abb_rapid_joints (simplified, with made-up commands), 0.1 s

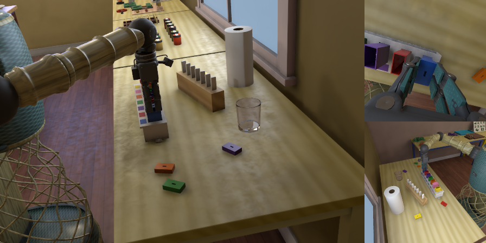R joints 105 57 83 113 100 92 -133, 672 -265 117, 0 0 -100, 15 -99 0, 30. Torso joints 553. Camera 801 -1383 604, -3 89 -45, 99 -2 -11
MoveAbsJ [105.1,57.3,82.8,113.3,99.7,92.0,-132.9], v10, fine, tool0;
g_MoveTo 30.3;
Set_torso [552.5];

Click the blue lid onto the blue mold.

MoveAbsJ [105.0,57.3,82.8,113.4,99.6,91.9,-132.8], v10, fine, tool0;
g_MoveTo 44.5;
